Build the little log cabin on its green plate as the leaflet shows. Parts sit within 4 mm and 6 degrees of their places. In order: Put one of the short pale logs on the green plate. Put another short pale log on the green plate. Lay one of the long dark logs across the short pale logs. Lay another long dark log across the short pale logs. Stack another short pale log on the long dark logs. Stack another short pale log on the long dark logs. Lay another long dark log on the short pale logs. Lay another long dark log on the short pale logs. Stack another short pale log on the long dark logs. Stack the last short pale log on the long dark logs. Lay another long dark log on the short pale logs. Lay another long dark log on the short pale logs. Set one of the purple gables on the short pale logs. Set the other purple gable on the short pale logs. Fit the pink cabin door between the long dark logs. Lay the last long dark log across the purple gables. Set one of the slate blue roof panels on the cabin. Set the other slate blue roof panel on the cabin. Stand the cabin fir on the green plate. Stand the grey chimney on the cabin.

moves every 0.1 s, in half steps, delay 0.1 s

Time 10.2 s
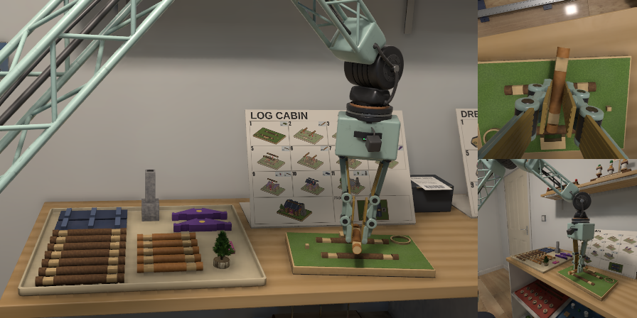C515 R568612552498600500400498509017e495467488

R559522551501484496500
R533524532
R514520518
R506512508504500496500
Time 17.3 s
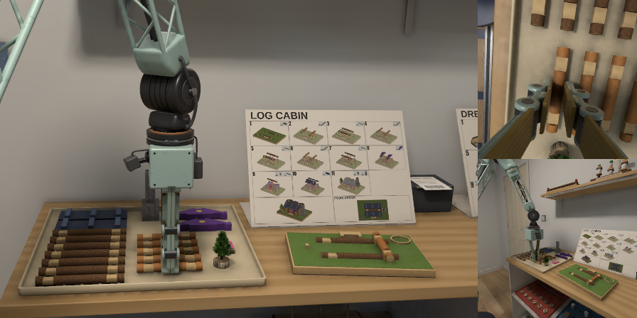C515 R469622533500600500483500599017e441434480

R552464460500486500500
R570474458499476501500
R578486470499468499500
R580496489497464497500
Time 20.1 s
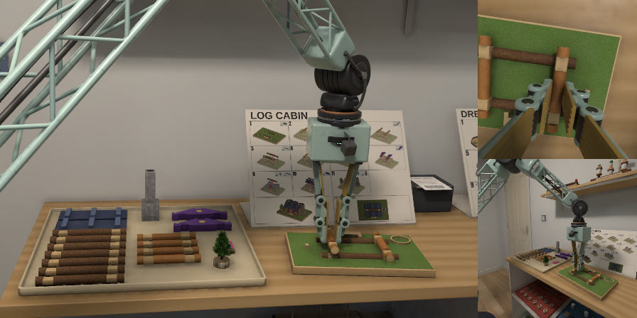C515 R552617562500600500400500497017e485463493

hold
hold
hold
R500508500
R500516500
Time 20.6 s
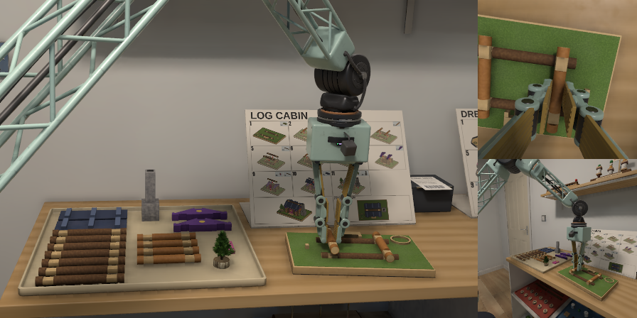C515 R552618562500600500400500498017e485464493

R500520500
R500516500
R500508500
hold
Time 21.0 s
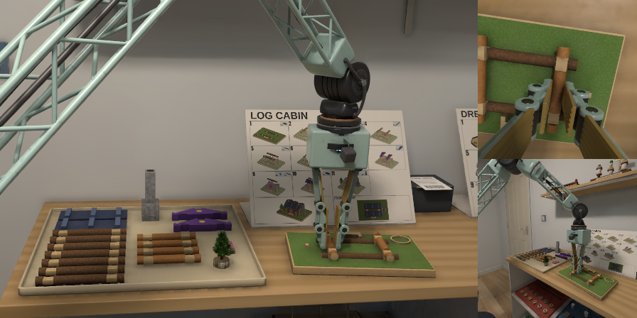C515 R552621562500600500400500498017e486465494

hold
R500500500499500499510
R500500500499500499509
R499500501500500500500
hold
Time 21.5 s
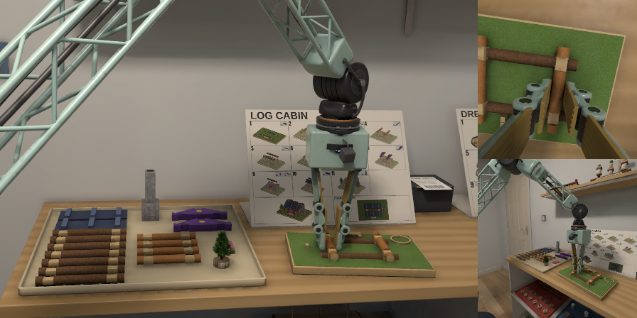C515 R552621562500600499400500498027e486465494

hold
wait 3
R500482500
R496460499
R474436493500504500500
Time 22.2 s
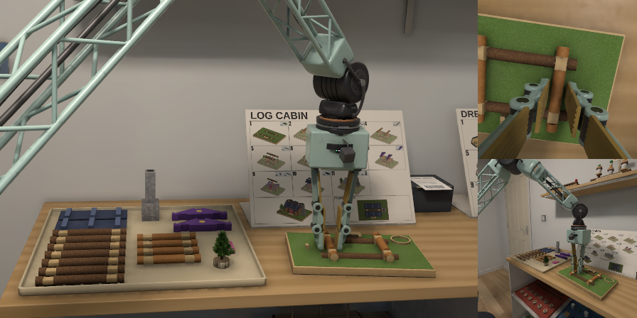C515 R552619562500600500400500498026e484463493

R447430484500510500500
R418440477500520500500
R399458471499528501500
R389476468497534503500
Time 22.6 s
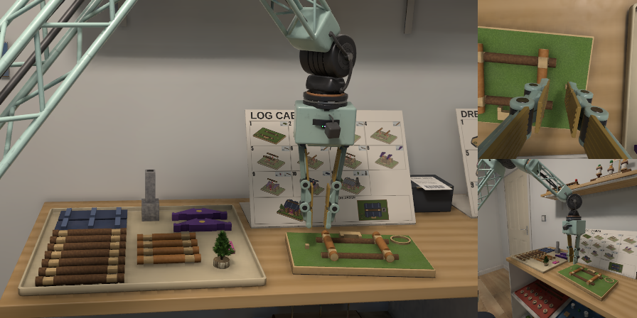C515 R539606558501600501400501508026e472450486

R388482466497538503500
R388486466497542503500
R386490468499542504500
R386492468499540504500
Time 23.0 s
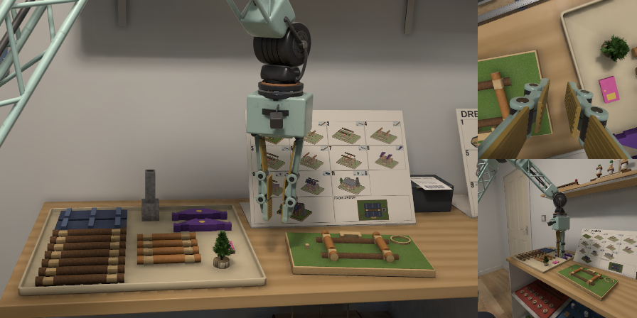C515 R516602551502600500406502535026e457440480

R386494468499540504500
R386496468497540506500
R388498466497542506500
R388502466497542506500
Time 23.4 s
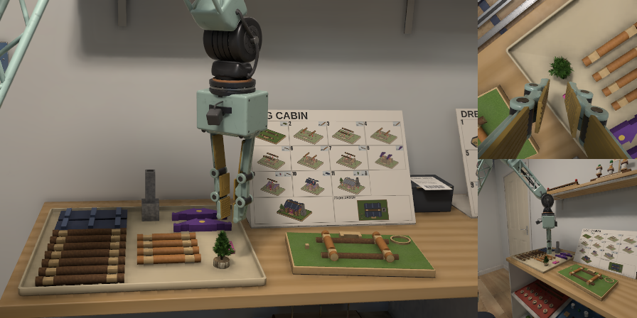C515 R492601545502600501421501561026e444432474

R386502468499540504500
R386504468499540504500
R386506468499540504500
R386508468499540504500
